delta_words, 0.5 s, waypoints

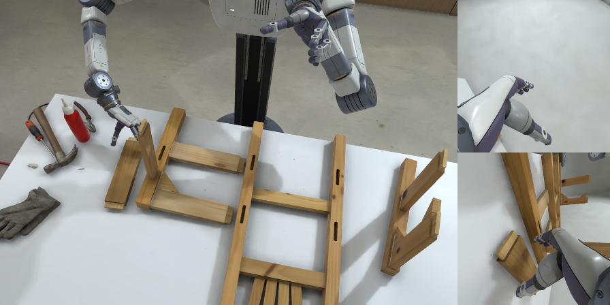R -331 1035 716, -9 77 -64, 99 0 -14, 96, tips 15 -12 123, 21 101 126, 4 106 125, -12 107 122, -28 104 102. L 122 482 594, -70 -15 -70, -71 21 67, 96, tips 15 12 123, 21 -106 124, 4 -106 125, -13 -107 122, -28 -104 102. Base. Camera 1887, 0 83 55, 100 0 0

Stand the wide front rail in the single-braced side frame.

R left 3 down 23 near 19 close 11t500511502i500498500m500495500r500495500l500497502 L right 0 B500500500
